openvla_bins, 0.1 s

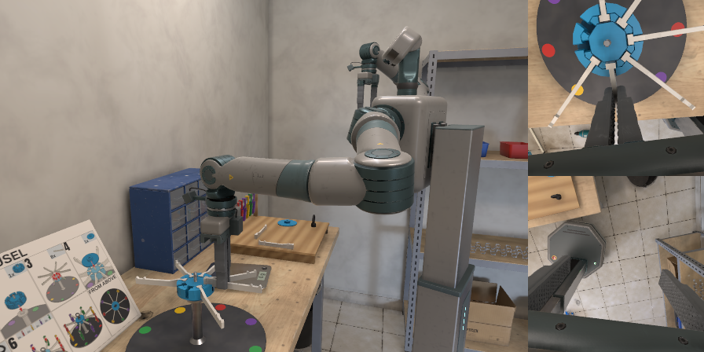R 467 -296 1619, 0 98 19, 63 -15 76, 128. L -94 245 823, 0 98 19, 26 -19 95, 5. Base. Camera 571, 0 -98 -19

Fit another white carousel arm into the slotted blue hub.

128 128 128 128 128 128 255 128 130 128 128 128 128 0 128 128 128
